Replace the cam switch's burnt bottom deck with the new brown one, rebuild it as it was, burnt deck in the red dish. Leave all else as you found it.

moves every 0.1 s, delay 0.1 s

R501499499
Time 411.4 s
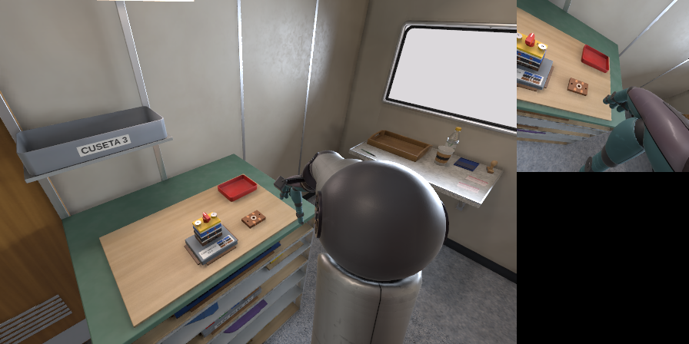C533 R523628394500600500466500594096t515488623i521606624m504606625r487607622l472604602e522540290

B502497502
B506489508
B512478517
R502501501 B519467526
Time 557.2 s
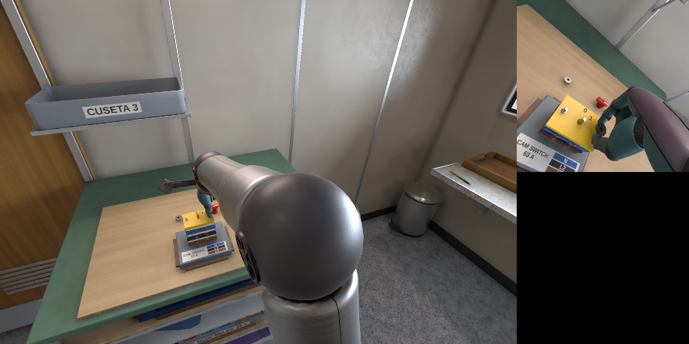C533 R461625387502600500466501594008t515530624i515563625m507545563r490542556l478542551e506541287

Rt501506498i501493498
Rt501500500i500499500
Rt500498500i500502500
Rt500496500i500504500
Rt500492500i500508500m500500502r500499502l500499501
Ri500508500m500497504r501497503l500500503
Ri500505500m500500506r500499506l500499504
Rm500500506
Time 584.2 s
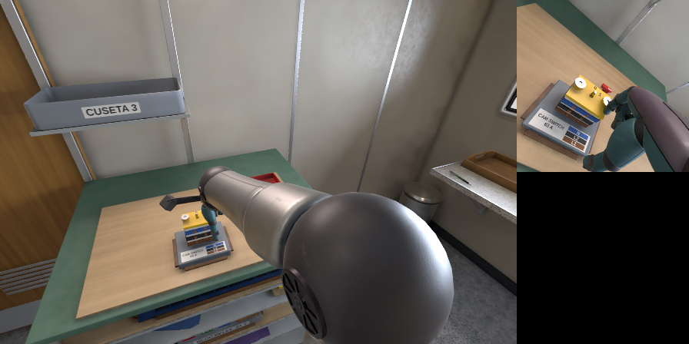C533 R464626374500600500467500594049t515500624i515584626m506544574r490540566l478539559e513538278

R498500514i502508500
R506499513i501507499
R510499511i499508499
Ri499508499
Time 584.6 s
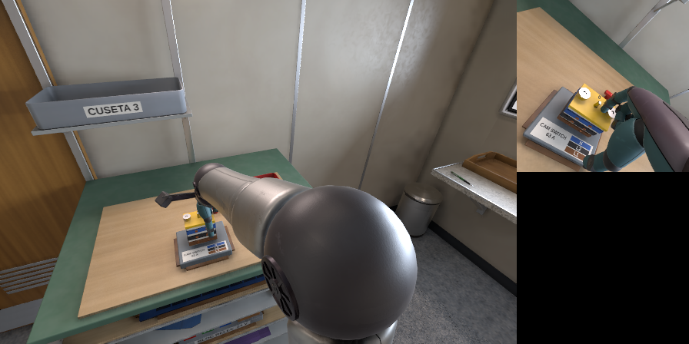C533 R463626377500600500466500594051t515500624i519589626m506544574r490540566l478539559e511539280

R507499504
Ri497500500
hold
Ri497497500
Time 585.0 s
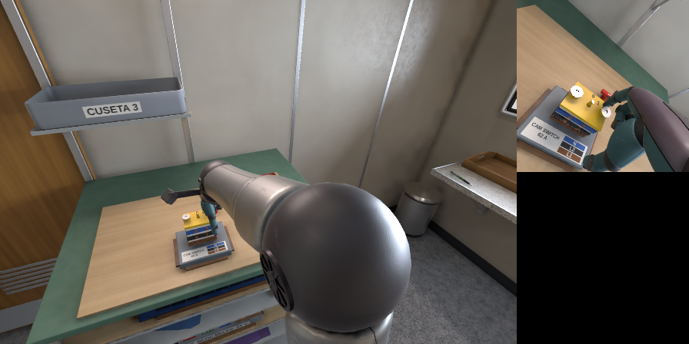C533 R464626379500600500466500594055t515500624i518598625m506544574r490540566l478539559e511539280

Ri497496500
Ri497496500
R502499499i498496500
R506499498i499496500
R510499498i500495501
R513500495
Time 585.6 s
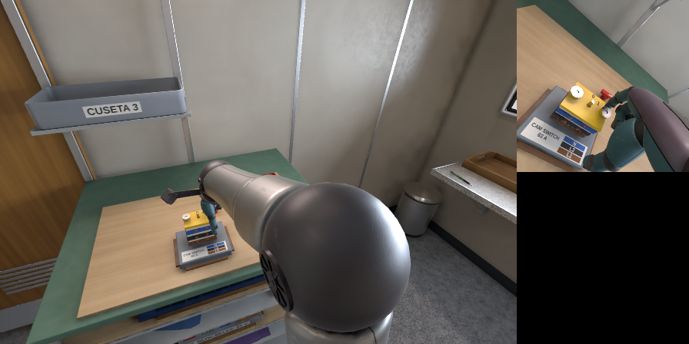C533 R465626379500600500466500594055t515500624i514596624m506544574r490540566l478539559e511539280

R512500492i500493501
R508500488i500492501
R504500487i501491501
R498499486
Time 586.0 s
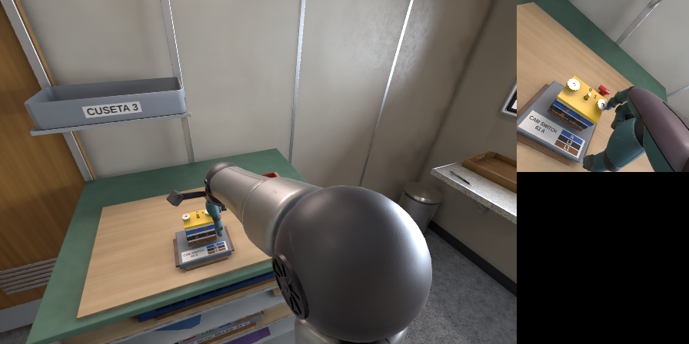C533 R468626378500600500466500594055t515500624i513596624m506544574r490540566l478539559e513538278

R493500487i503493501
R489500491i503496501
R486500495i504499501
R485500501i503503501
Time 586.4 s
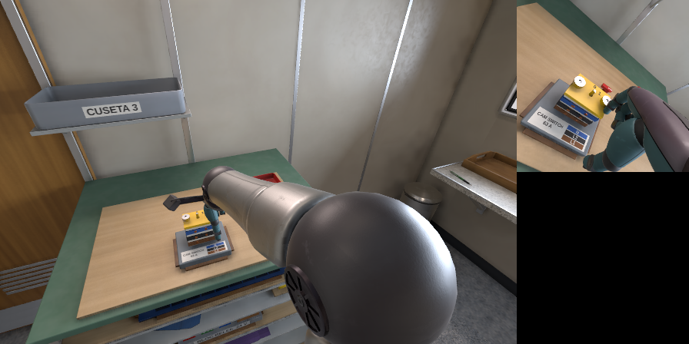C533 R467626374500600500467500594050t515500624i513586625m506544574r490540566l478539559e515538277

R487500506i502505500
R493500511i501506500
R498500513i501510499
R501500511i500513499
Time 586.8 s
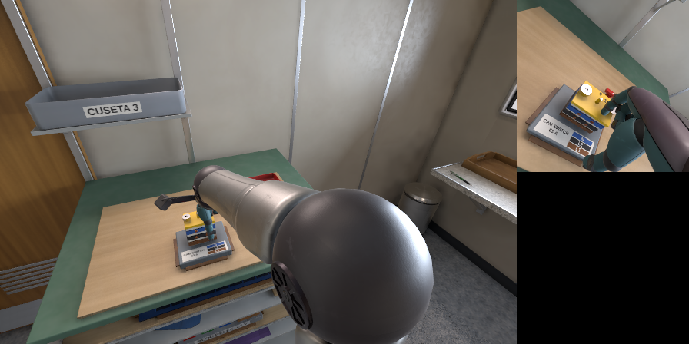C533 R462626375500600500466500594048t515500624i516583626m506544574r490540566l478539559e512538279

Ri499515498
Ri499516498
Ri498515497
Ri497506498
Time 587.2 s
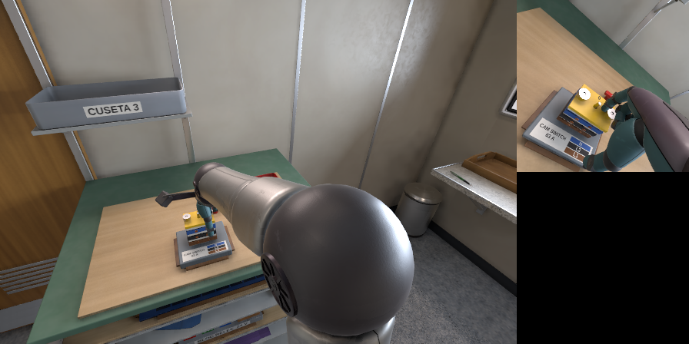C533 R462626378500600500466500594054t515500624i518595626m506544574r490540566l478539559e511539280

Ri498496500
R499499502t500513500i499484501
R495498508i500483501
R494498511500496500500t500512500i500497501
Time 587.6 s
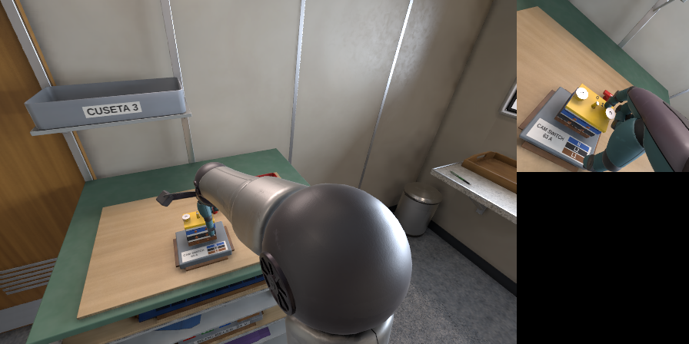C533 R462626378500600500466500594053t515503624i515597624m506544574r490540566l478539559e511539280

R496499509500489500500t500511500
R500499507500481500500t500504500i500493500
R502499506500474500500t502522496i502468496m500500498r500500498l501500499
R503499507500470501500t500501500i500491500m500500501r500500501l501500500
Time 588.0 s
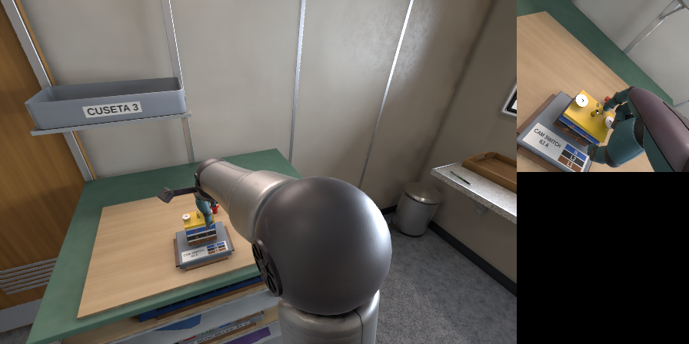C533 R460626381501600500456500590035t515517624i515591626m506544574r490540566l478539559e510540284

R503499507500467501500t500501500i500495500m500500501r500500501
R503499507500466501500t500505499i500491499m500500501r500500501
R502498507500466501500t503531489i504465488m500500497r500500497l500500498e503506526
R502499507500467501500t500498500i500499500m499500500r501500500l500500501
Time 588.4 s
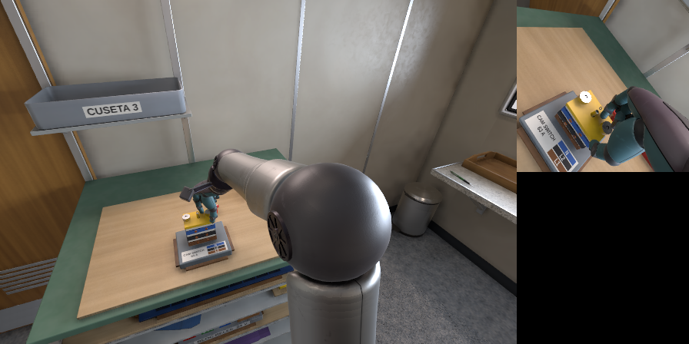C533 R461626384500600500427501569020t515523624i516573625m506544574r490540566l479539559e513541291

R503499506500468500500t499489503i499508502m500500501r500500501
R505499507501471500500t498481505i499517504
R504500506500476500500t499491502i499508502
R502500503500483501500t500498500i500501500
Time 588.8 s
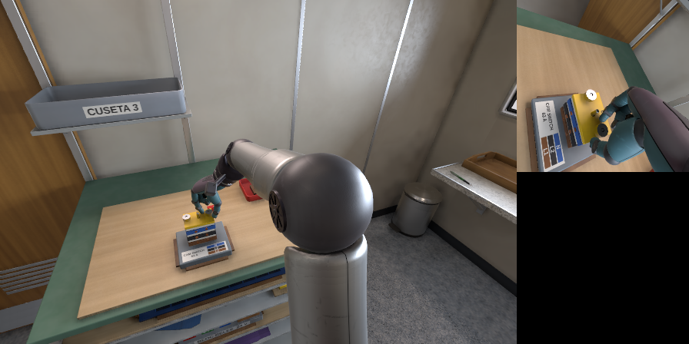C533 R461626386500600500407500537019t515523624i515571625m506544574r490540566l479539560e513544300

hold
hold
R501499499500499500500
hold
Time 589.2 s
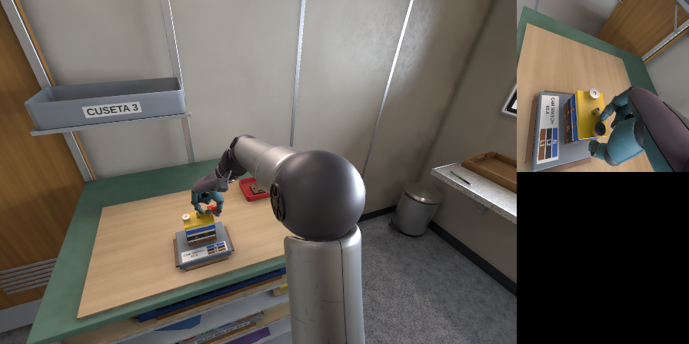C533 R462626387499600500403500523022t515522624i515572625m506544575r490540566l479539560e514545305

hold
Rt500506500i500494500
Rt500512500i500488500
Rt500512500i500488500
R500499499t500503499i500496499l500500499
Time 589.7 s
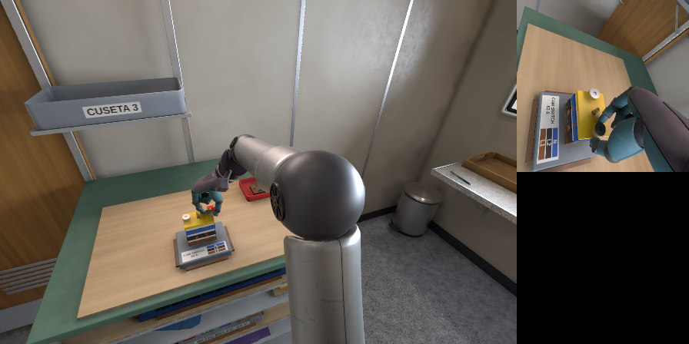C533 R462626387500600500402500522011t515529624i515565626m506544575r490540566l479539560e514545305

Rt501511497i502488496m500500498r500500498l500500498
Rt502521492i504479491m500500497r500500497l500500497
R501499499500501500500t503527489i505474489
R501499499500508500500m500500497r500500497l501500497
R501499499500515500500m500500497r500500497
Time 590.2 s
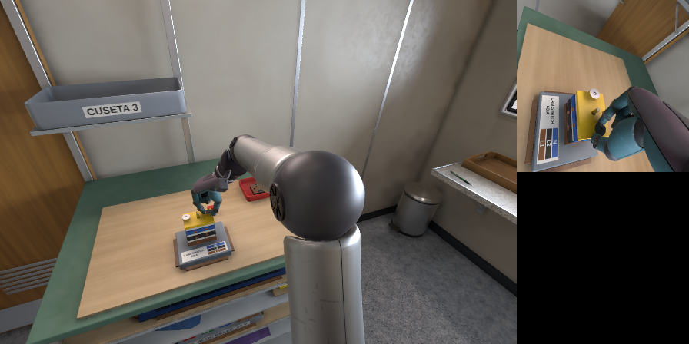C533 R461626387500600500403500523006t515532624i515561625m507544572r490540564l479539557e514545305

R501499499501520500500m500500497l501501498
R501498499501522500500m500500497r500500497l500501498
R501498499500522500500m500500497l500500498
R501499500500523500500
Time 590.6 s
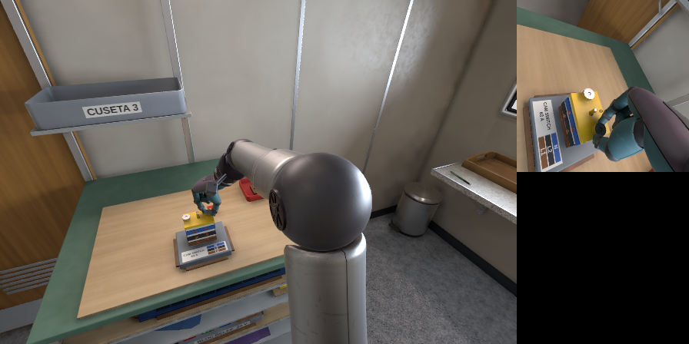C533 R461626387500600500410500544005t513532623i515561625m507544568r490540560l479540554e513543300

R501499500500523500500t506526490m500500497r500501497l500501498
R501498500501523500500
R501499500501522500500m500500497l500501498
R501499500500522500500
